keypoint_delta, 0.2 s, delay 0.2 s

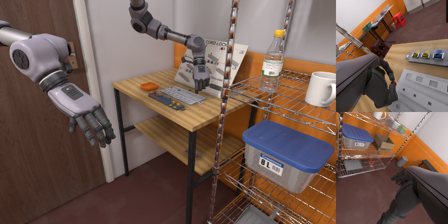R -205 303 479, 0 100 0, 94 0 -35, 96, tips 15 -12 123, 26 105 124, 5 106 125, -16 106 122, -40 102 103. L 147 421 1042, 1 100 0, -4 0 100, 0, tips 15 -35 109, 22 -55 110, 5 -44 67, -12 -41 59, -27 -39 54. Base. Camera 1273, 0 45 89, 100 1 0

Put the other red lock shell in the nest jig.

R500500500500500500500500500t500500500i500500500 L422500520505500504491500496t501496499i500504498m500500500r500500500l500500500 B500500500
